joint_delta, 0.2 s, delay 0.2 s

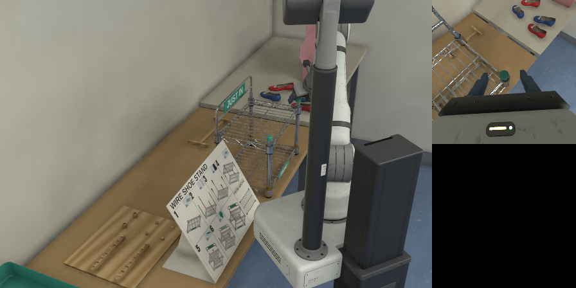R joints 29 38 102 -97 -17 -103, 683 -274 270, 66 -4 -75, -6 -100 0, 70. Torso joints 592. Base. Camera -944 767 1196, 80 -33 -51, -40 -92 -3

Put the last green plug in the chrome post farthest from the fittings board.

R522406563399480589500
